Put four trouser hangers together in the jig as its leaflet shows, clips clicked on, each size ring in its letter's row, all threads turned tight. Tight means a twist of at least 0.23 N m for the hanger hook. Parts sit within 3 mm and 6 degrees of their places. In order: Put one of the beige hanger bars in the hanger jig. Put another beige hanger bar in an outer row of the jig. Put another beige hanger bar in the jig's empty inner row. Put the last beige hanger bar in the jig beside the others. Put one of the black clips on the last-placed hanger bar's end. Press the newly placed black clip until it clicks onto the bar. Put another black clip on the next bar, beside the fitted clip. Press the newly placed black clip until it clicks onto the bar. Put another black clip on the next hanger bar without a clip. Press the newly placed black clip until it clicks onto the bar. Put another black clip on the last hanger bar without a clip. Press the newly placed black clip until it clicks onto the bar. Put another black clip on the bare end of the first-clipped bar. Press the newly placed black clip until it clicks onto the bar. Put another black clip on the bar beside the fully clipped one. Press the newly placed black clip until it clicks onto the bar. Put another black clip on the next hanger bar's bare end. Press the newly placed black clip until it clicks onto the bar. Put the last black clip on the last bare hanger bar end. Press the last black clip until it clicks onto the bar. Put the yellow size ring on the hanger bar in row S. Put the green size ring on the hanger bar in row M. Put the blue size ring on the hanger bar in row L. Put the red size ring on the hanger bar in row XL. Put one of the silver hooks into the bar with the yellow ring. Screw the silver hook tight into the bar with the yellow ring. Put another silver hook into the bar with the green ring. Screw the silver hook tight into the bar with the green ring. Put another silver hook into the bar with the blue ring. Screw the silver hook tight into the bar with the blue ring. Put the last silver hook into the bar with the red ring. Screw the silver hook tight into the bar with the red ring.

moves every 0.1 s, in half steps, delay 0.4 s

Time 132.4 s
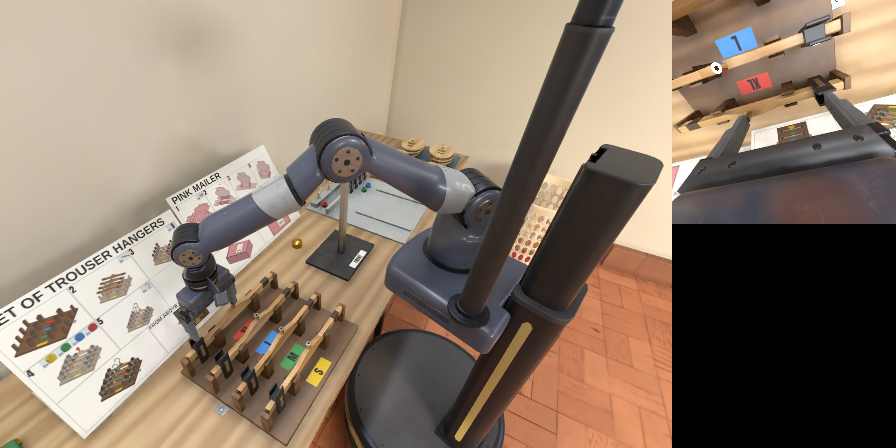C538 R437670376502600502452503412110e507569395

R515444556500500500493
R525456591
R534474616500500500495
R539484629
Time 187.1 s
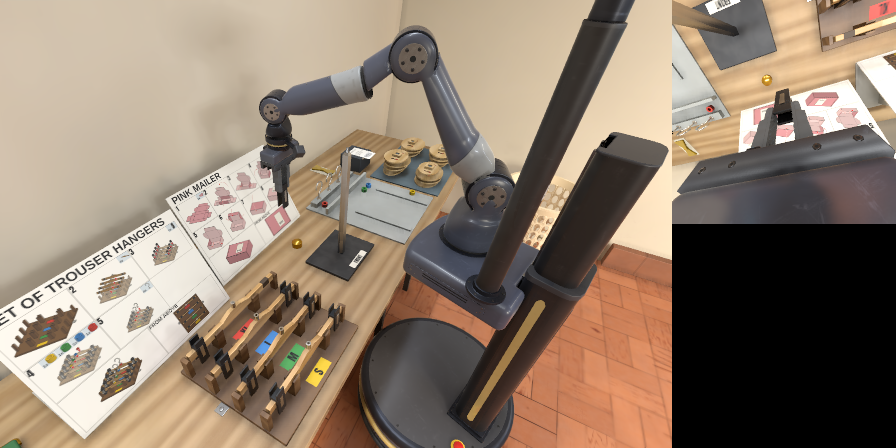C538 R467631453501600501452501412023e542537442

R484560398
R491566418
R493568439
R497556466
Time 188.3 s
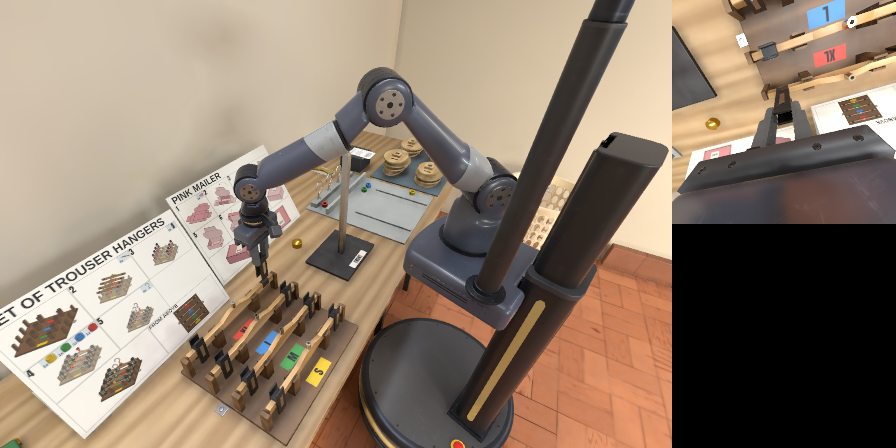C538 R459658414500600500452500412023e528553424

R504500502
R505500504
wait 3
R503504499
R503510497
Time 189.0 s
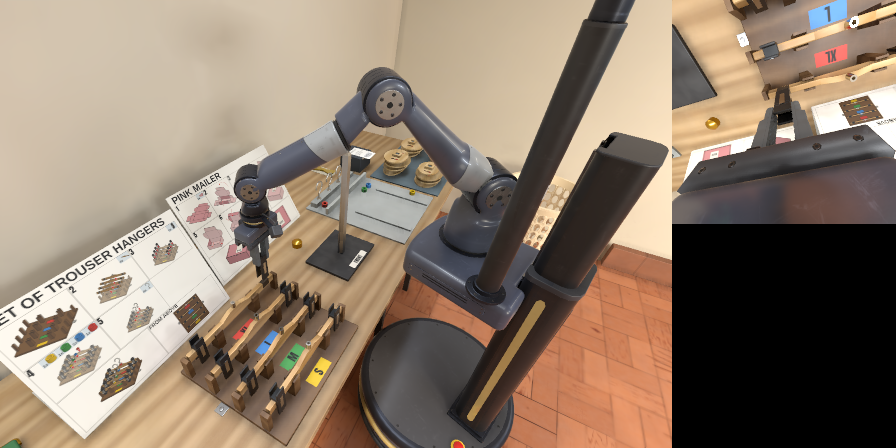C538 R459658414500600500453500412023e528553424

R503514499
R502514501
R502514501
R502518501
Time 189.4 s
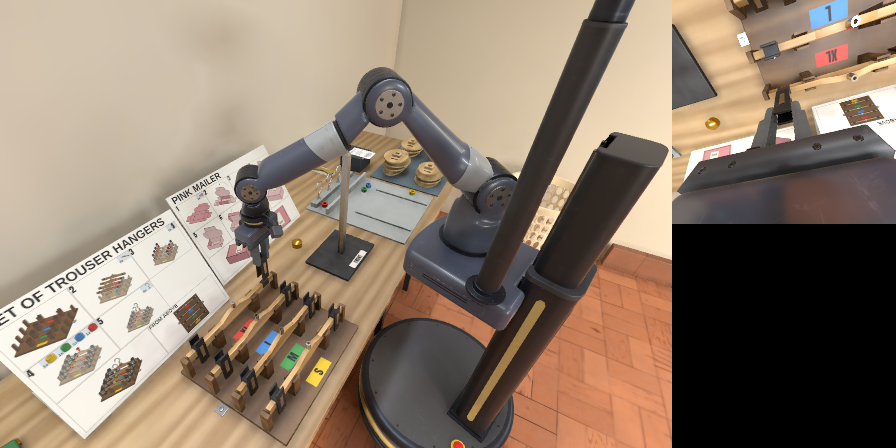C538 R459659414500600500453501412023e528553424

R502524501
R502530501
R502536501
R503536499
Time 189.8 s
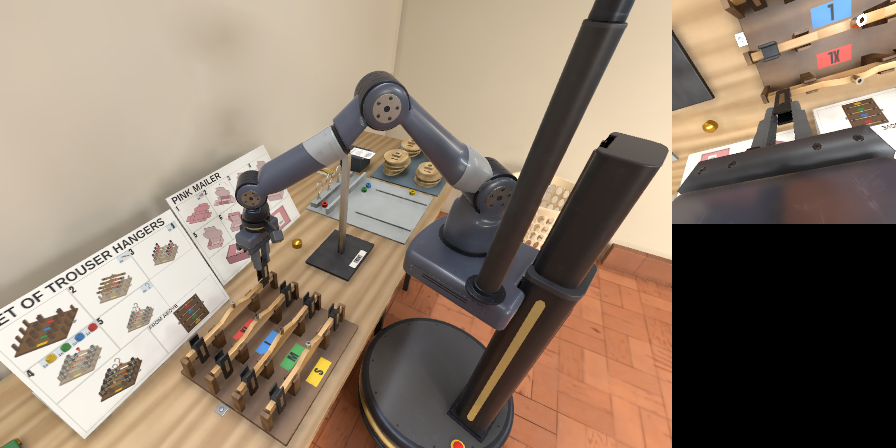C538 R459663414500600500453500412023e527555424

R503534499
R502524501
R502514501
hold
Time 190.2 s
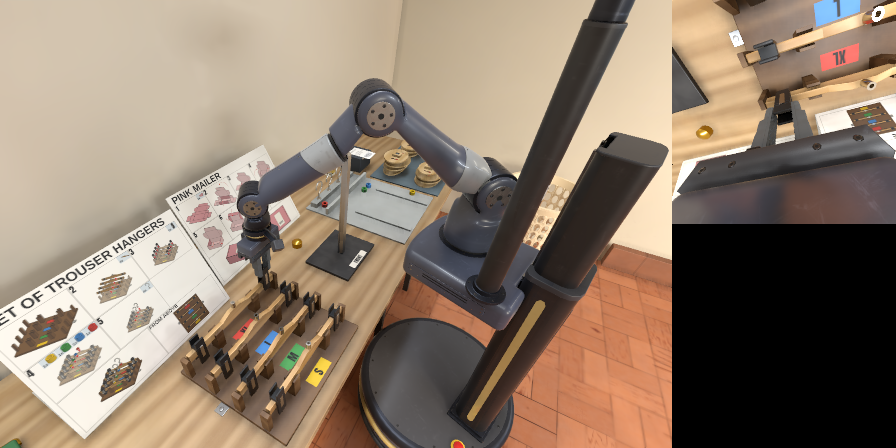C538 R459670414501600500453501412023e525558423

hold
R502498501
R502498501500502500511
hold
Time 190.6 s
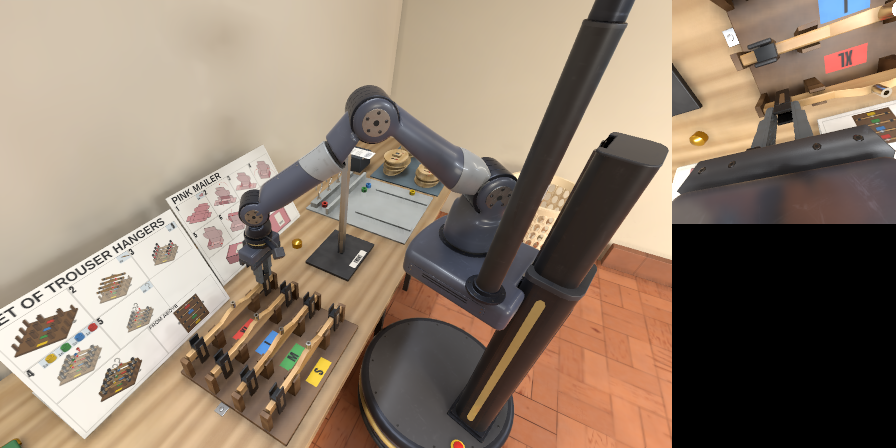C538 R459675414500600500453501412023e523561423

hold
hold
R502496501500500500517
R502486501
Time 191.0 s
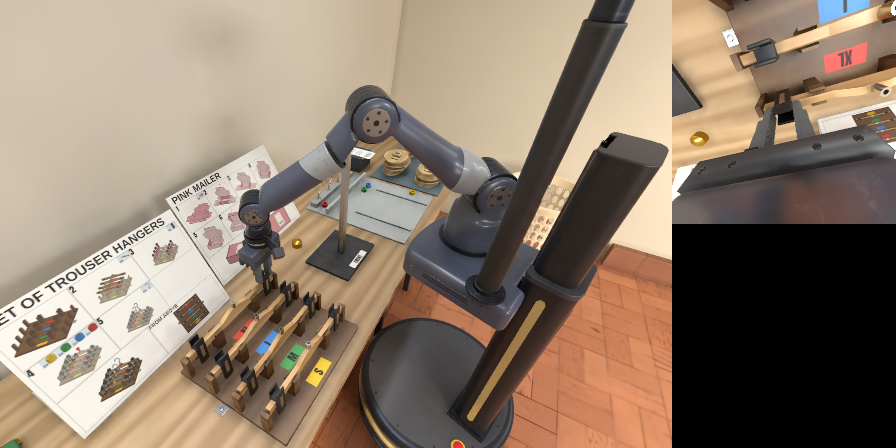C538 R459675414501600500452501412034e523561423

R501476498497500501525
R499472493
R495472487497500503525
R485478470
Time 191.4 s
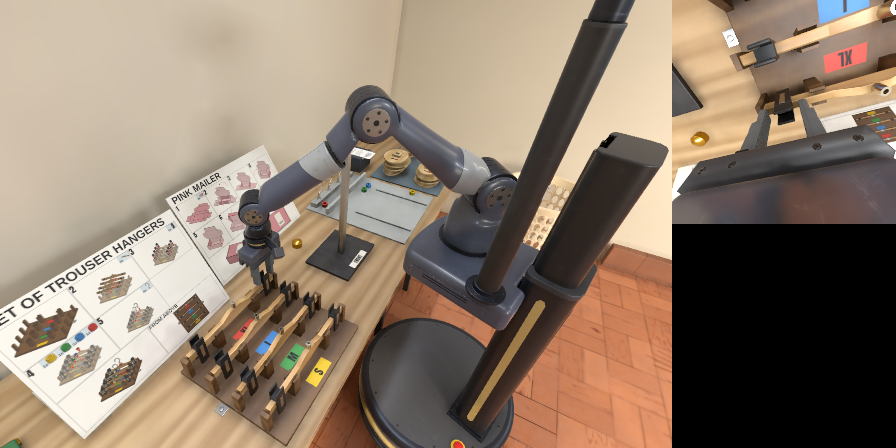C538 R459674414501600500452501412047e523561423

R477486456497500501525
R474496448
R475502451500500500516
R485502470
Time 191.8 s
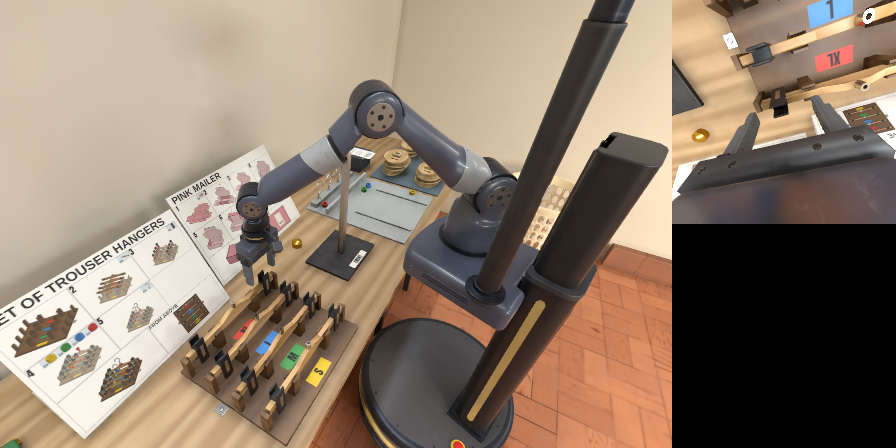C538 R457668411499600498452498412085e524559422

R496502490
R502512501
R501524503
R502520501
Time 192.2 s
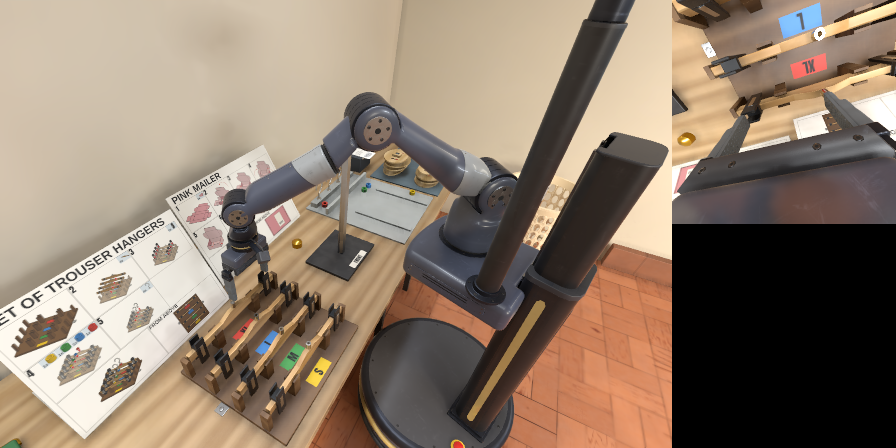C538 R452668401500600498452498412109e522564417

hold
hold
hold
R502496501
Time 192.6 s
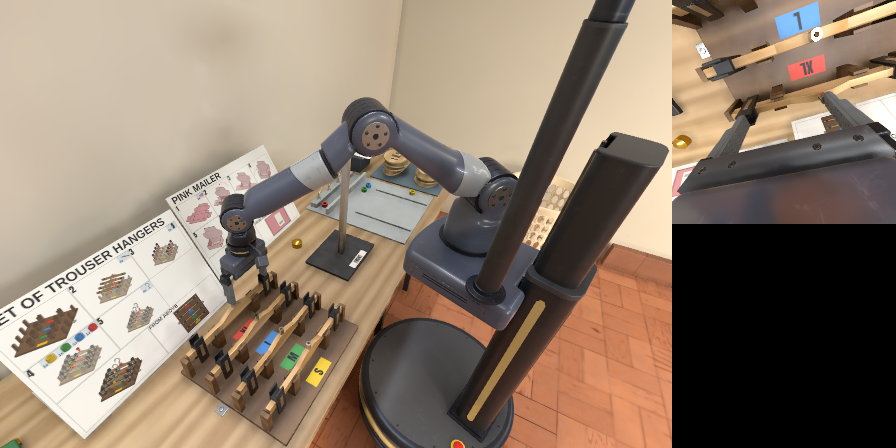C538 R452670401499600498452498412110e521566417

R502480505497498501500
R501454524497496501500
R503438551499494502495
R505444587500490500500
R507458613500484500491
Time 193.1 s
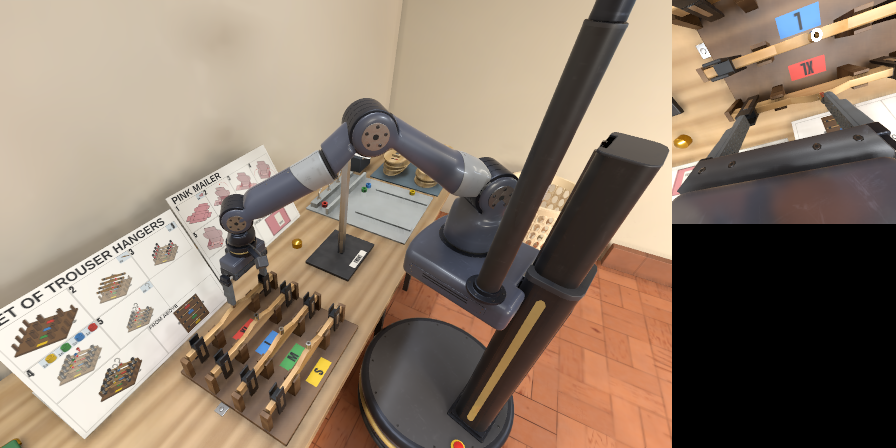C538 R452670401500600498452499412109e522565417

R513468625500482500500
R520470628502482501495
R529474627502480501500
R536478626502480501495
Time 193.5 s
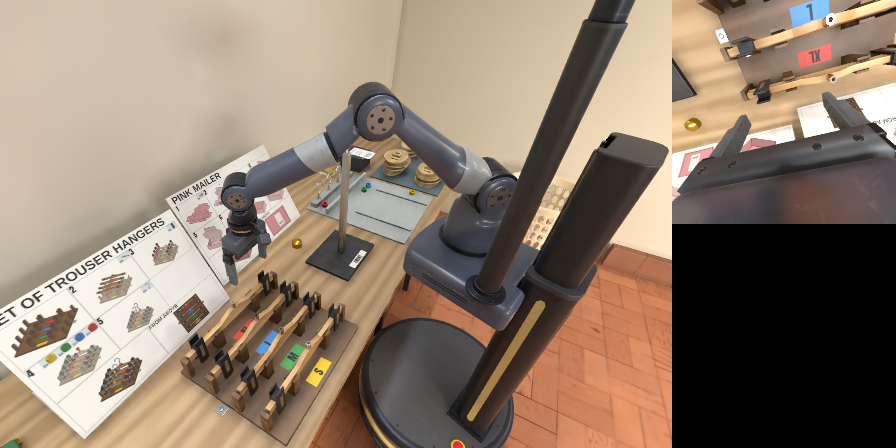C538 R452659415500600498458498409101e525557427

R545484621502480501500
R554488620503478499496
R564490618501478498500
R570494614500478500495
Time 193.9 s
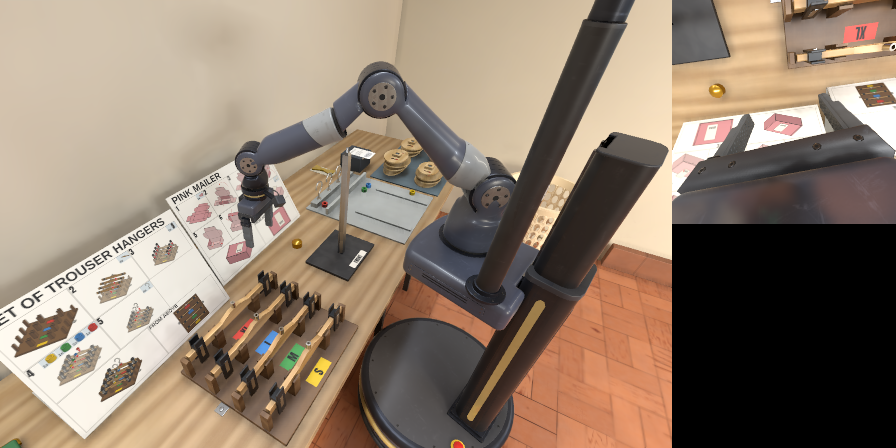C538 R456653442499600497471497404091e530550440

R578500609502478501500
R584504600503478499495
R591508594503478499500
R594512591502478501495
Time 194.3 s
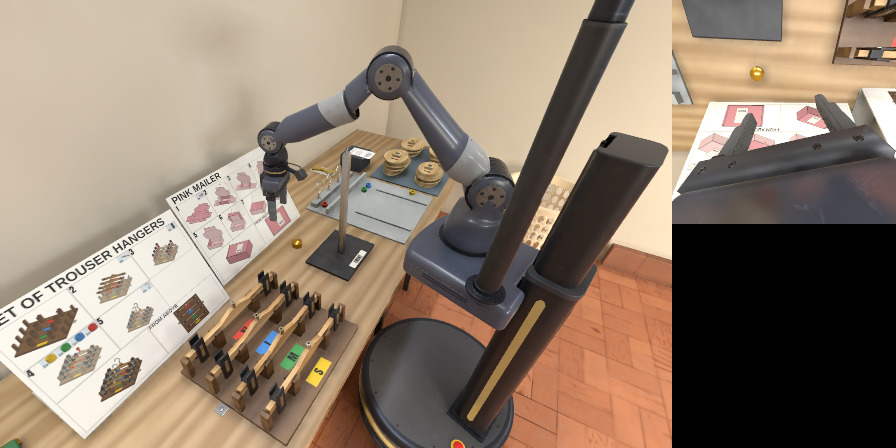C538 R468651468500600497487497401082e537545453

R596516586502478501500
R602518582503478499495
R605520576503478499500
R607520575501478498495
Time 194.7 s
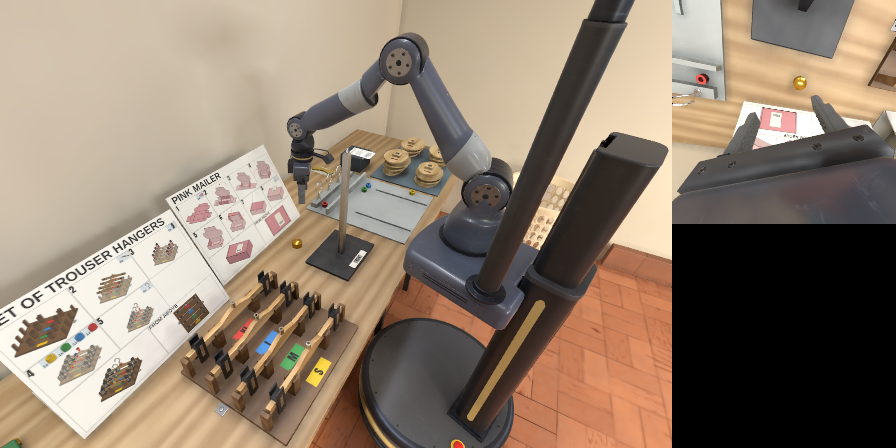C538 R486653489500600498504498400072e546540463

R607522571501478498500
R610526570503478499496
R609526565503478499500
R614526565503478499495
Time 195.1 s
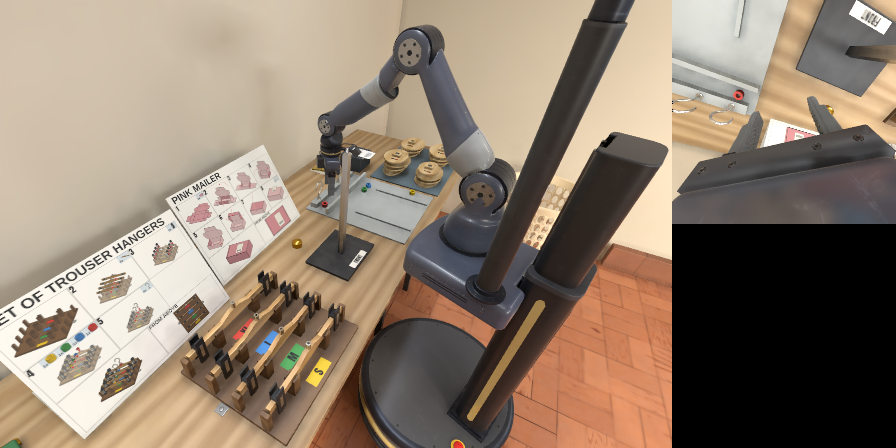C538 R507657507500600498521498402062e555538473

R614526565502478501500
R614528565501478498496
R611528566501480498500
R609526565503480499495
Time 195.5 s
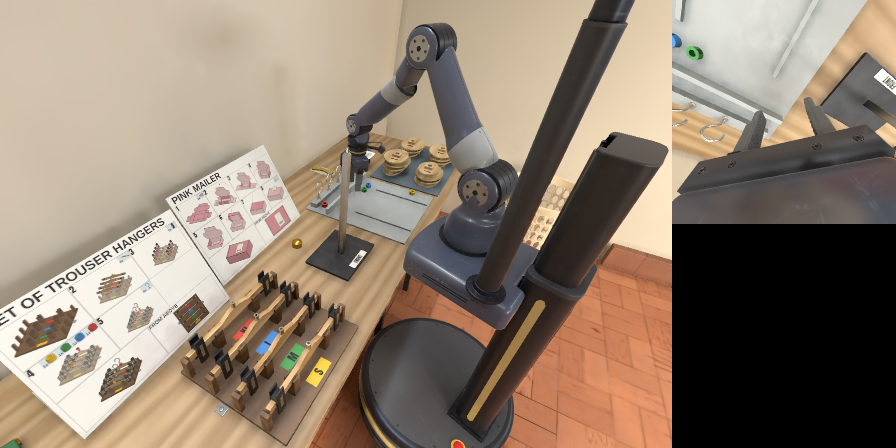C538 R530663522500600499537499407053e565538482

R611526566503478499500
R611526566503478499495
R606524568501480498500
R605524570501478498497
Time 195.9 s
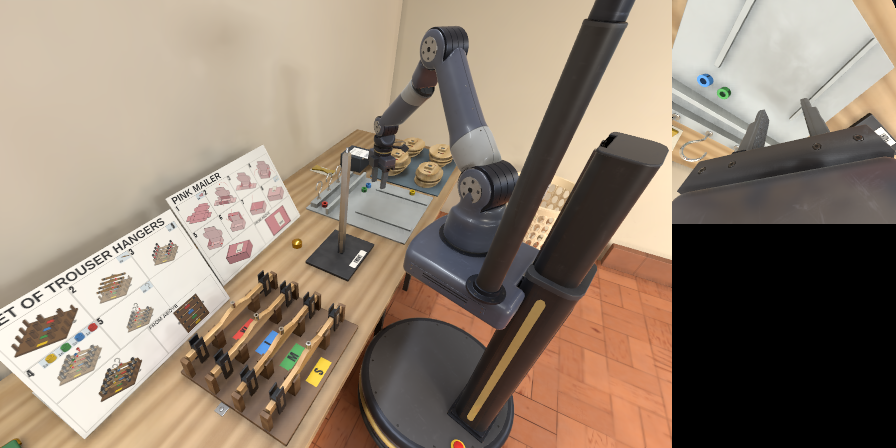C538 R554669537500600499551499414044e576542494

R592528565503480499500
R573530552503484499500
R546530535
R522528516500496500500
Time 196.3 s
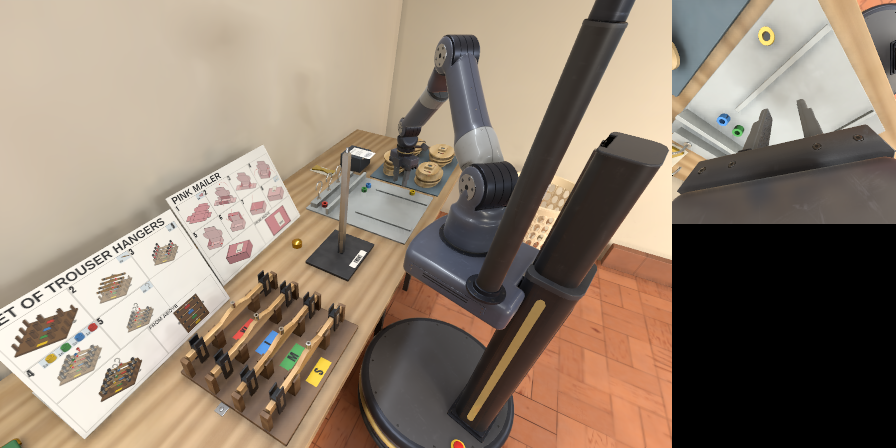C538 R578675552500600499564499423036e589549504

R507516505
R500504500
hold
hold
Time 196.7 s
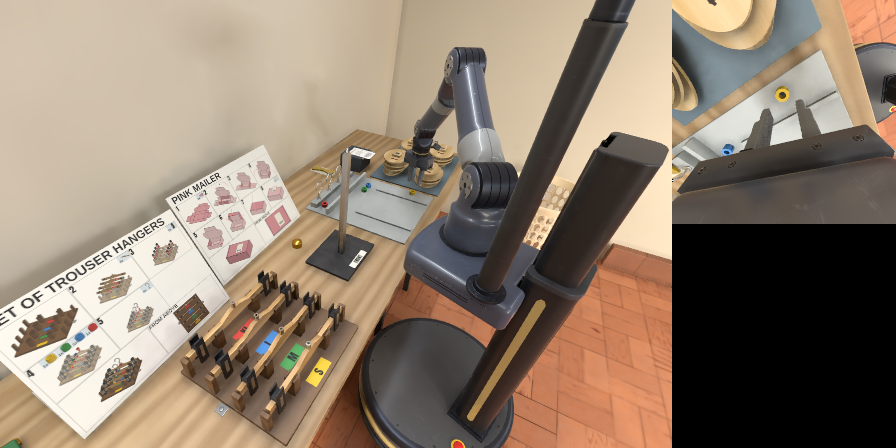C538 R591680561500600500571500430035e595555509

hold
hold
R499498497
hold
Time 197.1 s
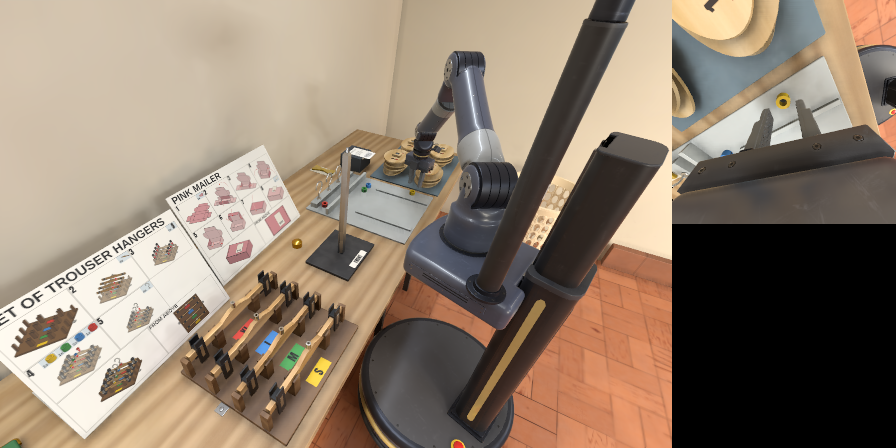C538 R592683562500600500572500430035e595557511

R499498497
hold
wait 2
R498512499
R498524499503498499500
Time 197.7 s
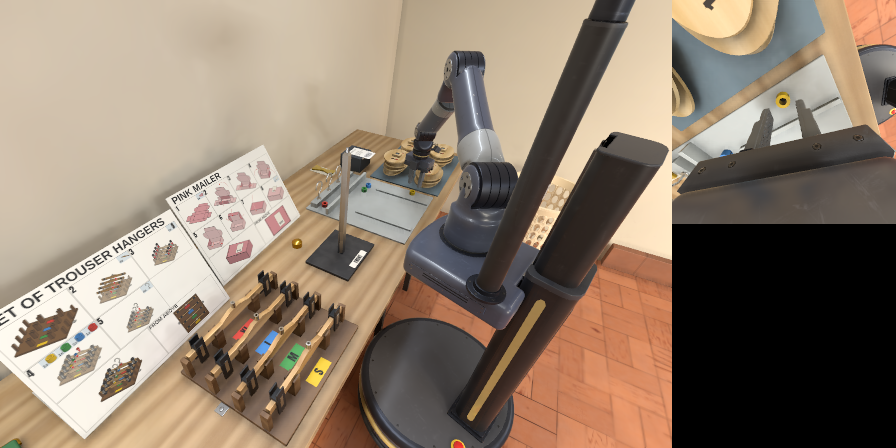C538 R591683562500600500572500430035e595557510

R498536499
R499542497
R501538498
R501528498
R500514500
